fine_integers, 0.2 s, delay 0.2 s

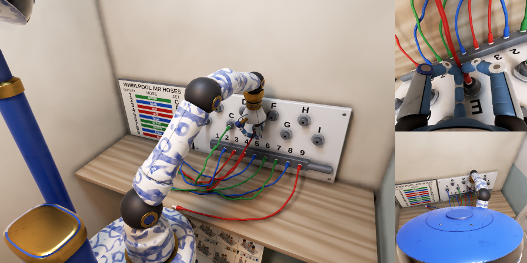R 614 -120 1076, 13 1 -99, 76 64 11, 3, tips 0 -9 132, 12 2 133, -6 -2 132. Base. Camera -285 -413 1655, 73 46 -50, 49 -87 -7
61394,-12025,107564,12756,27390,944,268,0,-906,13247,1244,213,13299,-614,-157,13167,0,0,0

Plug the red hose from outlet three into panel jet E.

61691,-12049,107519,12766,27375,943,2863,0,-2302,13292,1913,1217,13271,-2137,1103,13306,11,-2,3
